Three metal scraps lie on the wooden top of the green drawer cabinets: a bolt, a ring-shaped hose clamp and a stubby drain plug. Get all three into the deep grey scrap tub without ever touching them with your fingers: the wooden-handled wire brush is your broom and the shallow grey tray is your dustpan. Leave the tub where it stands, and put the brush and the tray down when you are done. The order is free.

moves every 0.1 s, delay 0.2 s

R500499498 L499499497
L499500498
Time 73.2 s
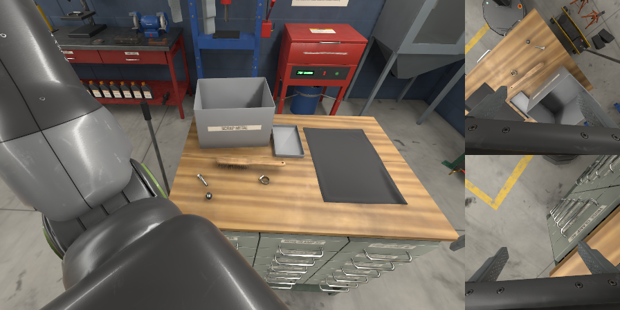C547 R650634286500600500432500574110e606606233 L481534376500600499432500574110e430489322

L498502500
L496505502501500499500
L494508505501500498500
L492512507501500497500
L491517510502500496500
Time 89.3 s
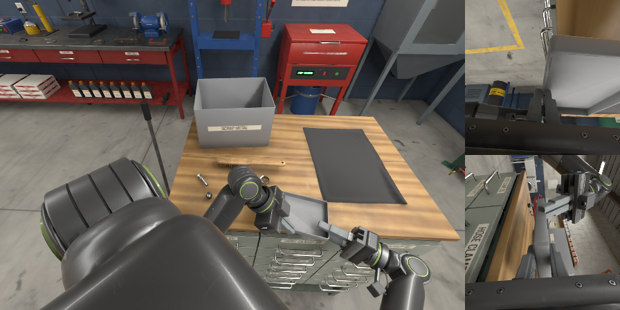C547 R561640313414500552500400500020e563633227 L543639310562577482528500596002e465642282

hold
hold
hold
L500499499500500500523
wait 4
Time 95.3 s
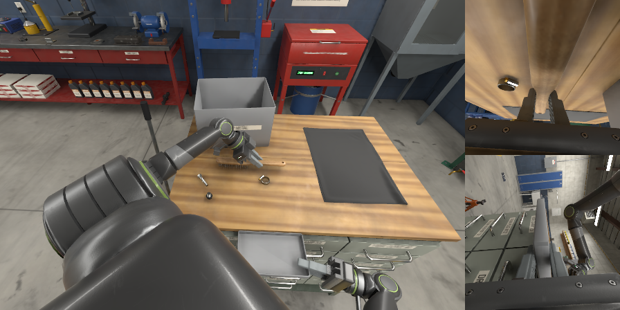C547 R548660295405501530499400501020e559635223 L529650380567574493510500600019e439615333

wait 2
L500485498
L500472498
L500471498
L503476498499498500500
L514483499496494500500
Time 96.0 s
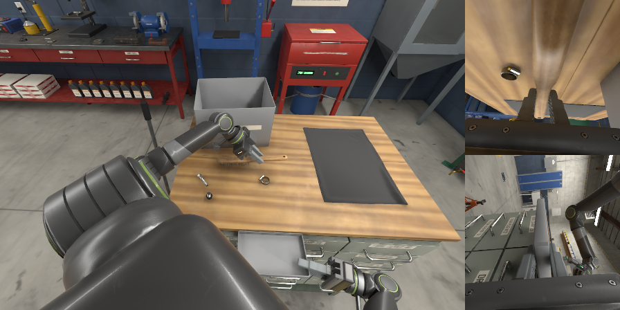C547 R548660295405501530499400501020e559635223 L529641379567574493509500600019e437611337

R500499498 L526491499493491500500
L535496499491488500500
L539497499490486499500
L535498499490487499500
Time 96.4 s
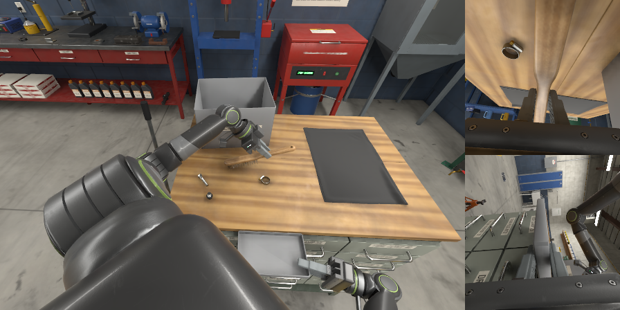C547 R548660295405501530499400501020e559635223 L540637380568574495496510599019e447614338

R499498498 L527501499492490499500
L515510499496494500500
L505519498499497500500
L500523498
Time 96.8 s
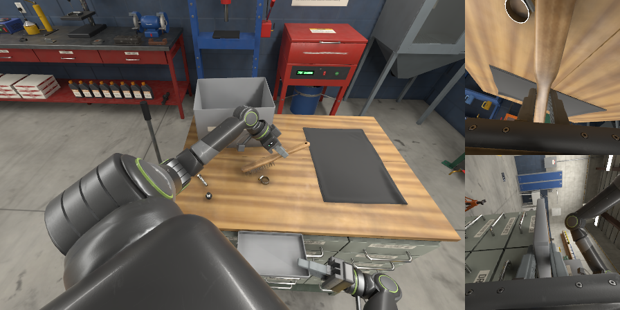C547 R548660295405501530499400501020e558635223 L551639380569573497481522596019e459619337

L500522497
L501515492
L502507485
L504501479
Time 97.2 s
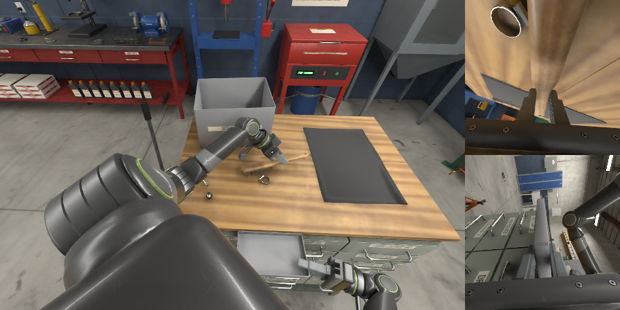C547 R548660295405501530499400501020e558635223 L552648379569573497480522596019e460622333

L505498474
L506498468
L507499463499501499500
L507499461499502500500
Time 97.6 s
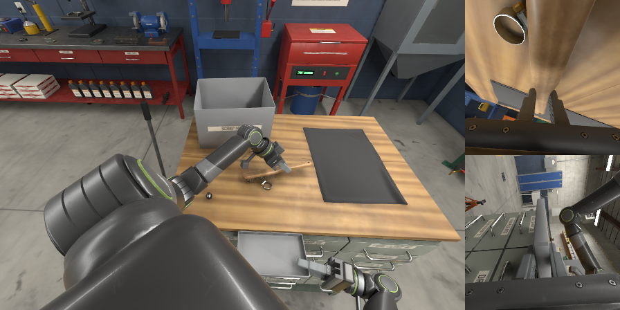C547 R548660295405501530499400501020e558635223 L554649368569573498480522596019e461627326

L507499461500503500500
L507499461500503500500
L507499461500503500500
L506499460500505500500
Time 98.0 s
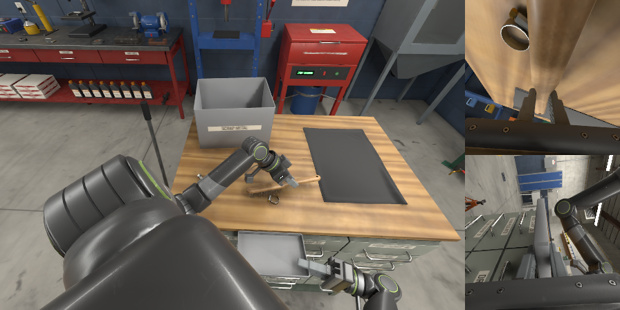C547 R548660295405501530499400501020e558635223 L557649352569573495484522596019e464634314

L505499460500506500500
L504499460500506500500
L503499461499506500500
L502499465499507500500
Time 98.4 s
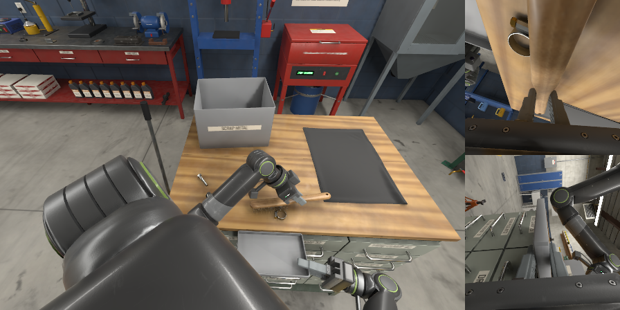C547 R548660295405501530499400501020e558635223 L560649335568573490491522597019e469639300

L501499470500507500500
L500499474500506500500
L500499475500506499500
L499500475500507500500
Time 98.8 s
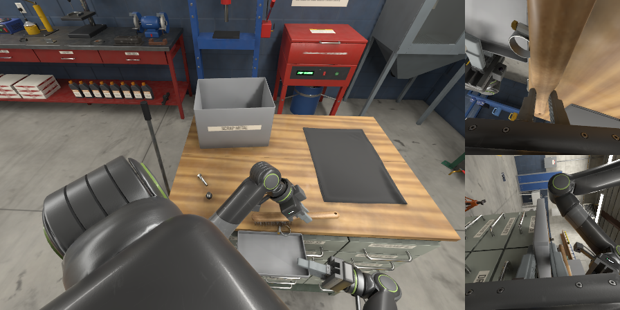C547 R548660295405501530499400501020e558635223 L560648322567572482501523597019e474641289

L499498477500507500500
L499490484500505500500
L499481490
L499474496500501500500
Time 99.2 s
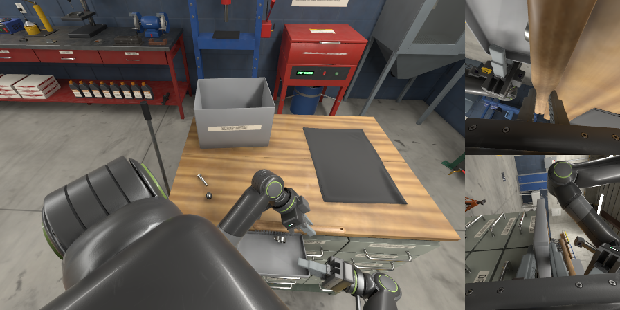C547 R548660295405501530499400500020e558635224 L560647313565572476510522597019e477641282

L499473499
L499483499
hold
hold
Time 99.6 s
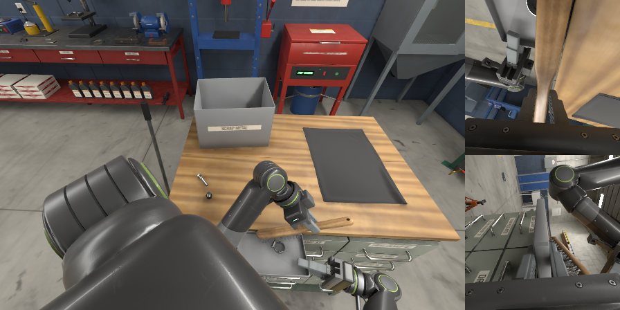C547 R548660295405501530499400501020e558635223 L560638312565572476511522597019e481641285

hold
hold
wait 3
L502502499
R499497498 L505504499499499501500
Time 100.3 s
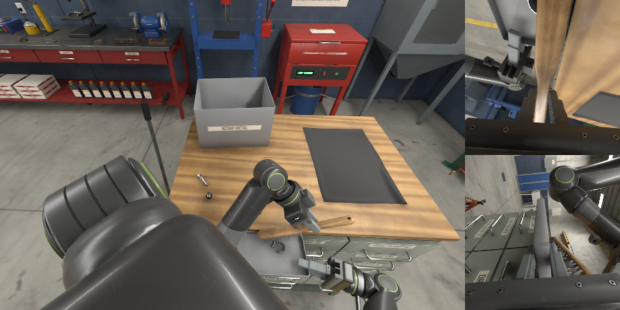C547 R548660295405501530499400501020e558635223 L560637312565572476511522597019e481641285

R499496498 L508506499498499500500
R499496499 L510507499498498500500
R499495499 L511508499498498499500
R499495498 L511509499498498499500
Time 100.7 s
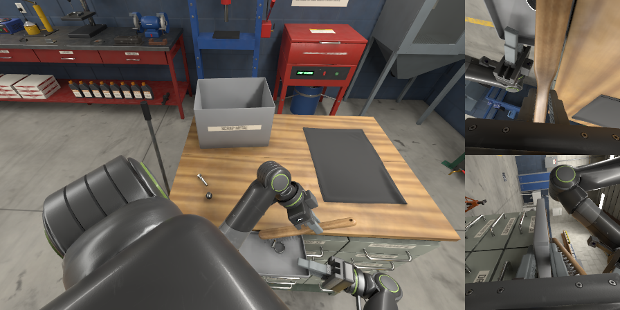C547 R548660295405501530499400501020e558636223 L563640312564572475509525596019e483641284

R499495498 L511509499498498500500
R499495498 L511509499498498500500
R499495498 L511508499498498500500
R499496499 L510507499498498500500
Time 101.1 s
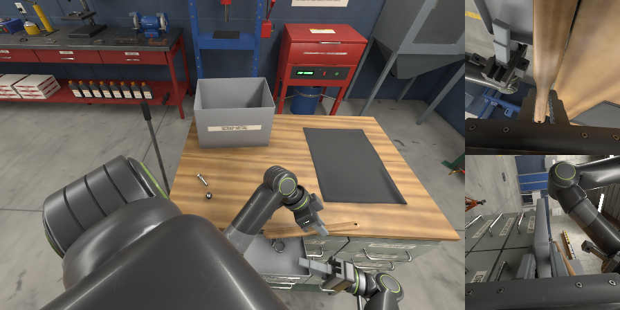C547 R548658295405501530499400501020e557636223 L569645312565571474506528596019e486640282

R499497499 L508506499
R499497499 L505505499499499499500
L503503499
hold
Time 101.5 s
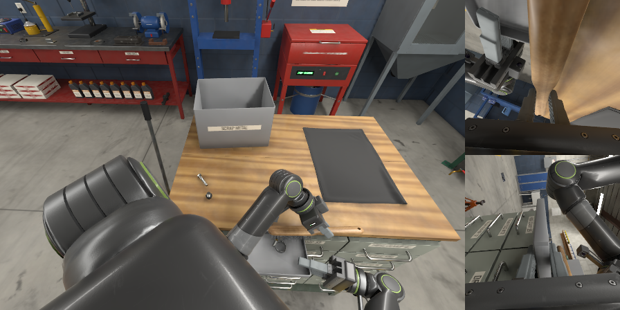C547 R548657295405501530499400501020e556636223 L572648312566571474505531595019e487640281

hold
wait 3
R499497499
hold
hold
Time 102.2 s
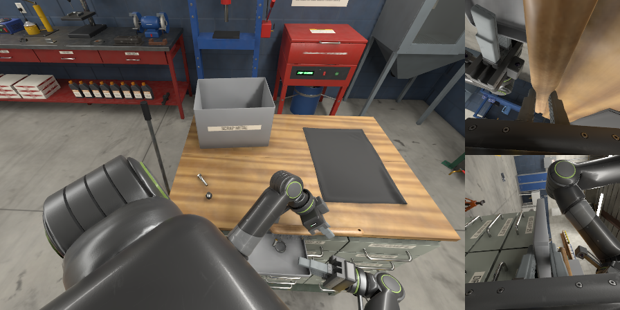C547 R548657295405501530499400501020e556636223 L573648312566570474504531595019e487640281

hold
L498499506500502500500
L497499513500505500500
R499499499 L495500517501505500500
L493499519503504500500
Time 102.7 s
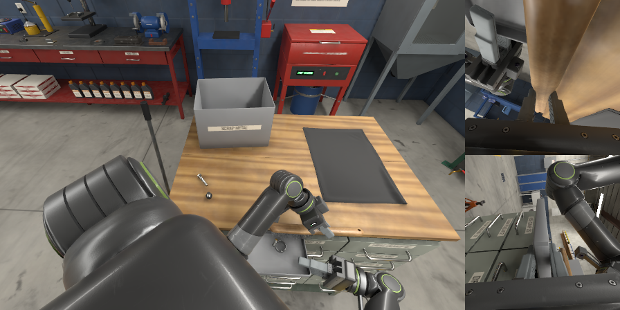C547 R548657295405501530499400501020e556636223 L572648314565571473506531595019e486640287

L488499525506503499500
L482499532509502499500
L476500539513501498500
L472501544516500498500
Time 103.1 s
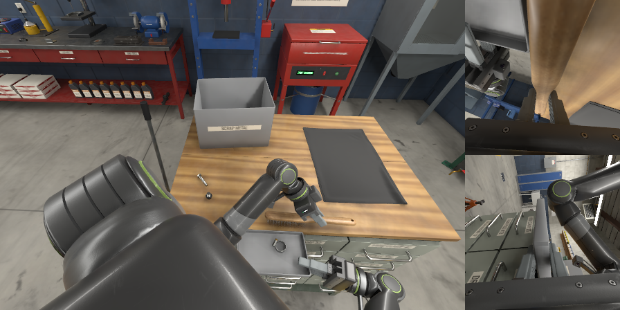C547 R547657295405501530499400500020e556636222 L568648325564572473512525596019e479639299

R499501499 L470501544514499498500
R499503499 L470500543511498498500
R500504499 L470500541507498499500
R500504499 L470500540503498500500
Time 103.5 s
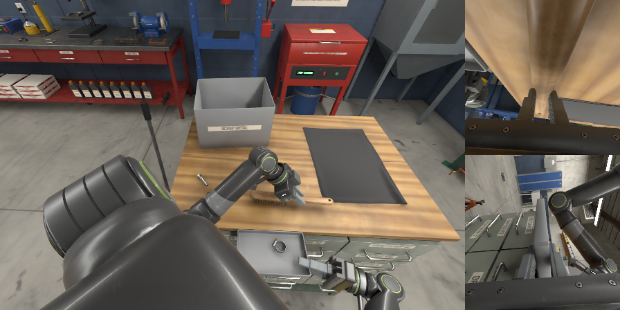C547 R547658295405501530499400501020e557636223 L556649344566574489512504599019e462635312

R500504499 L468499538501498500500
R500503499 L465499537500498500500
R500501498 L463499535500498500500
L461499532500497500500
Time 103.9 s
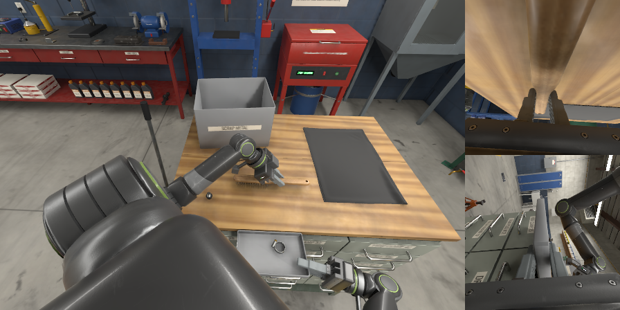C547 R547660295405501530500400501020e558635223 L542649362567574494510500600019e446625325

R500499498 L459499529501497500500
L457499526501496500500
L455498522500494500500
L453498519500491500500
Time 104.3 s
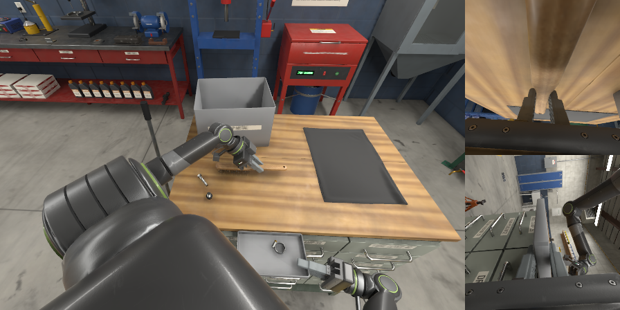C547 R548660294405501530499400501020e558635223 L525649377567574497505500600019e430612331

L453499517500487500500
L455499513500484500500
L461499509501483500500
L468499506501482500500
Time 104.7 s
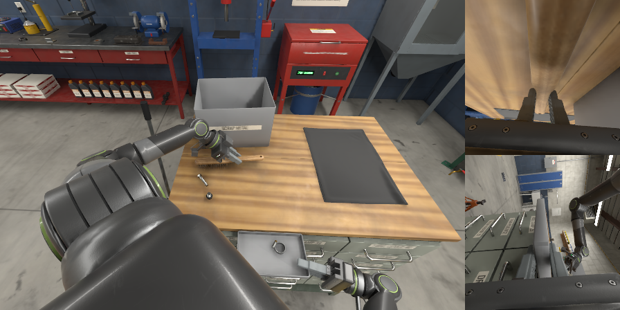C547 R548660294405501530499400501020e559635223 L504649386567574507489501599019e413597330

L473499504500482500500
L475499502500482500500
L477499499500483500500
L480498497500484500500
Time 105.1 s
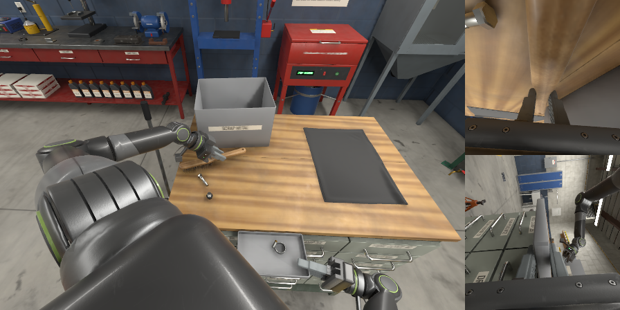C547 R548660295405501530499400501020e559635223 L490649389562574525462500592019e403586327

L483498495500486500500
L485499494500489500500
L486499494500490500500
L489499494500490500500
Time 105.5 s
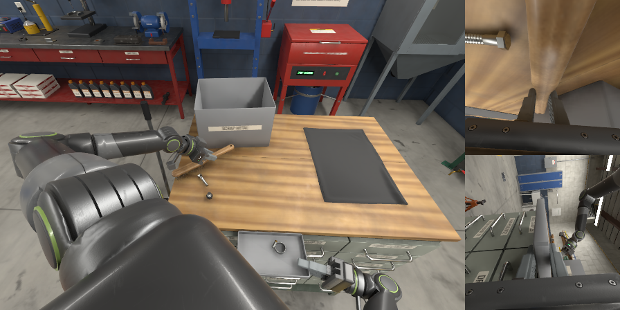C547 R548660295405501530499400501020e559635223 L482649388555574539442500581019e398579324

L496498493500490500500
L502499491500488500500
L508499489500485500500
L512498489500483500500
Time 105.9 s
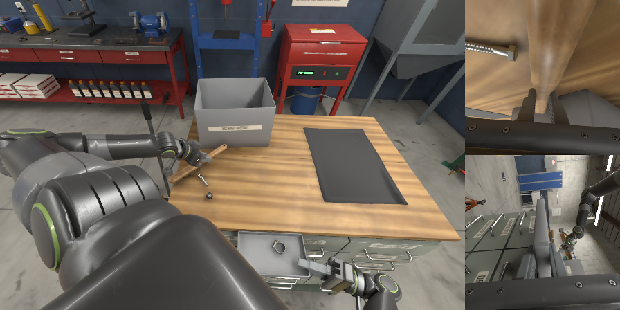C547 R548660295405501530499400501020e559635223 L478650386548575547430500572019e397579322

L515498488500482500500
L518499487500482500500
L522499487500484500500
L524498487501487500500
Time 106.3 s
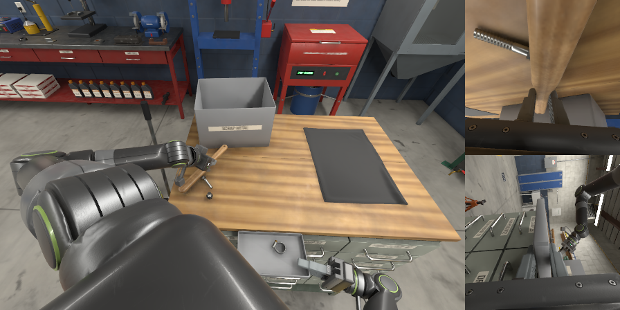C547 R548660295405501530499400501020e559635223 L484649381534575557414500551019e403598316

L525499488501491500500
L526499488500493500500
L527499488
L528499489500498500500
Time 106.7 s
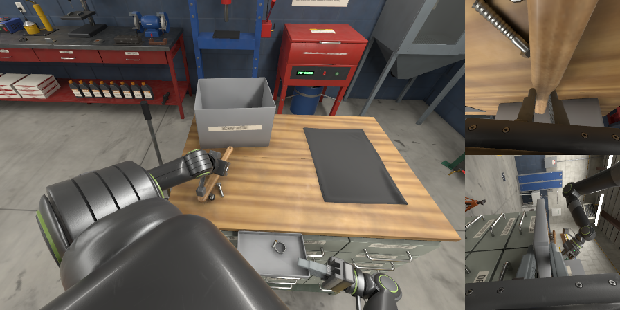C547 R548660295405501530499400501020e559635223 L495649377523574563406500535019e419620308

L528499489500500500500
L527499489500502500500
L524499490500503499500
L519499491500503499500
